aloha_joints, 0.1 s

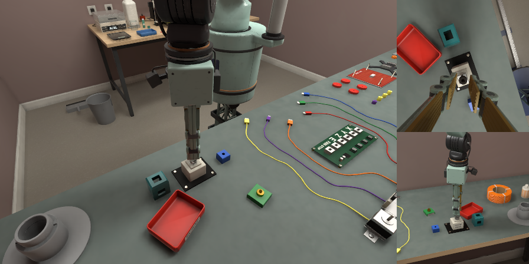R joints -42 42 120 0 17 -109, 519 437 113, 0 0 -100, -49 -87 0, 29. Torso joints 229. Camera 718 767 487, -42 -64 -64, -83 56 -1
[-0.730, 0.740, 2.097, -0.008, 0.300, -1.895, 0.17, 0.229]

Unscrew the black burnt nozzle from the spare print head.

[-0.731, 0.740, 2.097, -0.011, 0.302, -1.551, 0.17, 0.229]
